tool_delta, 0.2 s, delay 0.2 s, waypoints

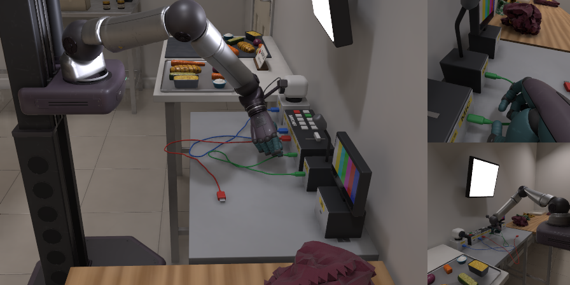R 211 670 1183, 49 87 -5, -8 -1 -100, 7, tips 18 31 106, 18 63 108, 7 43 74, -10 40 66, -21 38 58. Base. Camera 1518, 1 47 88, 100 -1 0

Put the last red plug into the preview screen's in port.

R455545464479500538501t500499500i500500500m500500500r500500500l500500501 B500499500
